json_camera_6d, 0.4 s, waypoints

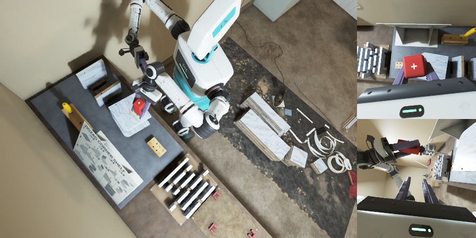R -151 -209 1069, 42 88 -22, -17 32 93, 40. L -195 -36 980, -39 61 68, -80 -59 6, 42. Base. Camera 1317, 18 -33 -93
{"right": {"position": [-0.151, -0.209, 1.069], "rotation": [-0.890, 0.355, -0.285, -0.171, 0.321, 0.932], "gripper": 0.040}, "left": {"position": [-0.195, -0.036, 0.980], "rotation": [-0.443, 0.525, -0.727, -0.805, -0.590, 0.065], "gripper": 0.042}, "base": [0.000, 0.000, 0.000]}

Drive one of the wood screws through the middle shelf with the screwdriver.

{"right": {"position": [-0.151, -0.209, 1.069], "rotation": [-0.890, 0.355, -0.285, -0.171, 0.321, 0.932], "gripper": 0.040}, "left": {"position": [-0.317, -0.131, 0.985], "rotation": [-0.618, 0.344, -0.707, -0.613, -0.774, 0.160], "gripper": 0.032}, "base": [0.000, 0.000, 0.000]}
